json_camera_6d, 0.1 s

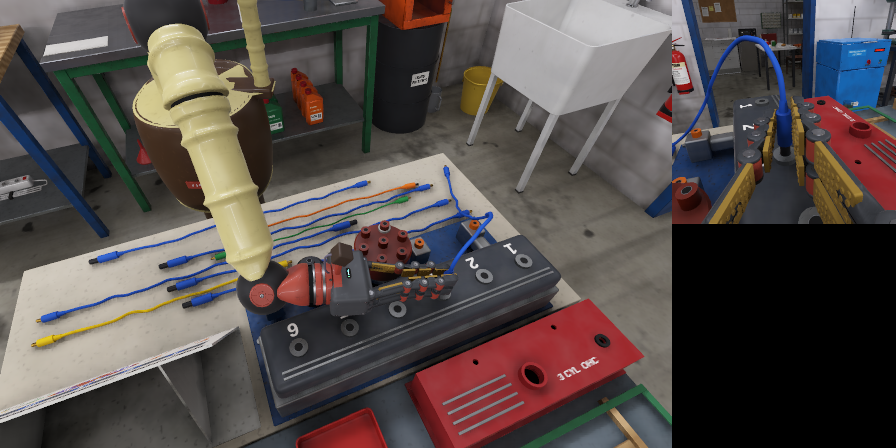R 166 86 566, 99 -4 11, 10 75 -66, 15. Base. Camera 659, -2 -65 -76
{"arm": {"position": [0.166, 0.086, 0.566], "rotation": [0.058, -0.662, -0.747, 0.099, 0.749, -0.656], "gripper": 0.015}, "base": [0.000, 0.000, 0.000]}

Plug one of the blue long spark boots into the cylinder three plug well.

{"arm": {"position": [0.166, 0.085, 0.565], "rotation": [0.059, -0.661, -0.748, 0.099, 0.750, -0.654], "gripper": 0.000}, "base": [0.000, 0.000, 0.000]}
